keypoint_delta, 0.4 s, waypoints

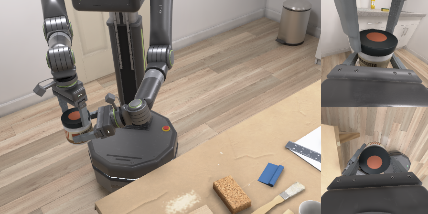R -306 691 873, 0 100 0, -76 0 65, 90. L -304 747 874, -97 24 -7, -8 0 100, 89. Camera 860, -3 61 79, 100 5 0

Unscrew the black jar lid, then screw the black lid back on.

R501496501515501567483500430 L500499491507500507491501527
